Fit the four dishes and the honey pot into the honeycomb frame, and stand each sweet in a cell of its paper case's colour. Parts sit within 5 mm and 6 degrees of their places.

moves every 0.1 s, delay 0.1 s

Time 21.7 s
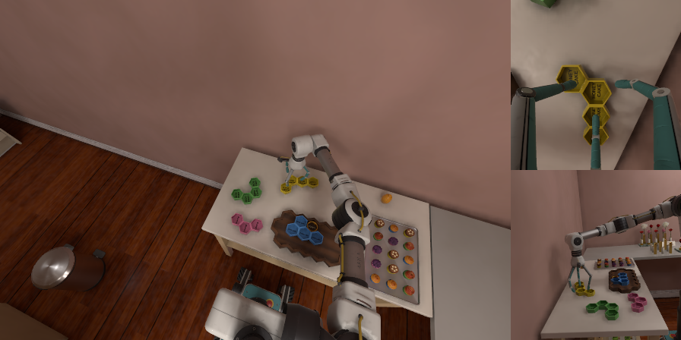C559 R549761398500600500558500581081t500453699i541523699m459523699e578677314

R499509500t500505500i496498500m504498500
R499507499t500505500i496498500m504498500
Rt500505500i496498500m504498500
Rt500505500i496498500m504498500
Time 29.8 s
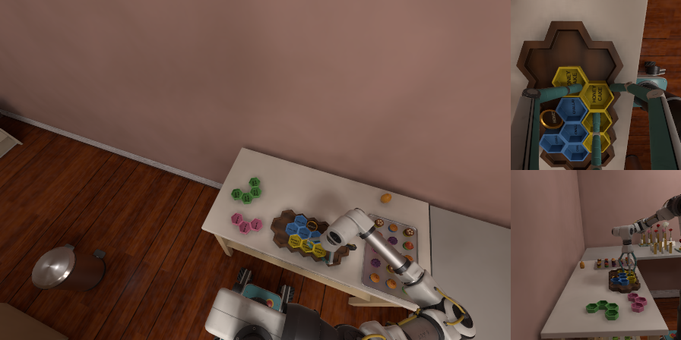C559 R573761306499600500423499436062t500464698i531519699m466521699e635691243

R490483502501495500500t500487501i513507500m490505500
R478485506500488500500t500489501m492504500
R466490509500482500500m496502500
R452495514500475500500t500498500i501500500
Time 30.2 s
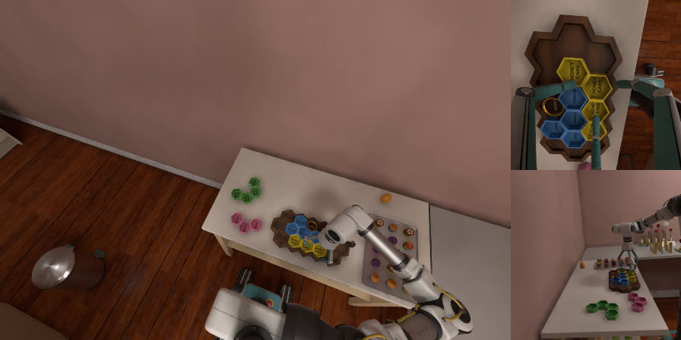C558 R568756308499600500429499430087t500451699i543525699m457525699e634691246

R443497517500470500500
R436499519500466499500
R434500520501465499500
R433501520501465500500e461500561
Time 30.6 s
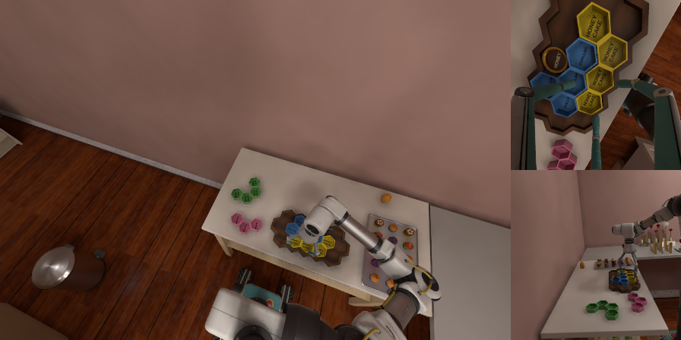C559 R549755314499600500458499409088t500450699i543525699m456525699e625697265

R434502519500465500500e461491559
R434502519500465500500e457489556
R434502519500465500500
R434502519501465500500
